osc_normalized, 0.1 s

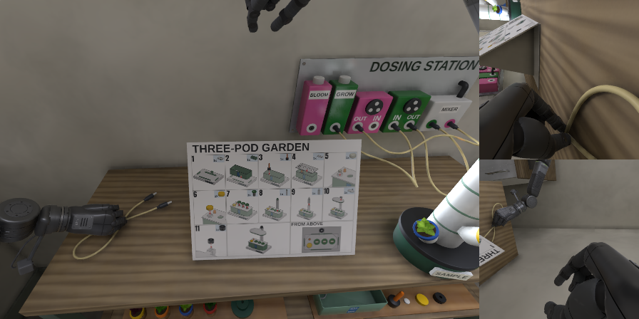R 526 -41 507, 63 28 -73, -38 92 2, 13, tips 15 27 125, 15 66 125, 6 44 74, -10 40 66, -21 39 60. L 513 349 16, 70 -13 -71, 18 98 0, 0, tips 15 -39 125, 16 -55 127, 6 -45 63, -10 -43 56, -22 -42 51. Base. Head 0 33. Camera 122 1 547, 79 0 -61, 0 -100 0

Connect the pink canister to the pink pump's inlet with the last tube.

[0.000, 0.000, 0.000, 0.000, 0.000, 0.000, 0.73, 0.000, 0.000, 0.000, 0.000, 0.000, 0.000, 0.000, 0.000, 0.000, 0.000, 0.000, 0.000, 0.000, 0.000, 0.000, 0.000, 0.000, 0.000, -0.002, -0.003, 0.000, 1.00, -0.003, 0.048, 0.015, -0.006, -0.047, 0.020, 0.000, 0.003, 0.019, 0.001, 0.005, 0.011, 0.001, 0.006, 0.007, 0.000, 0.000, 0.000, 0.000, 0.000]
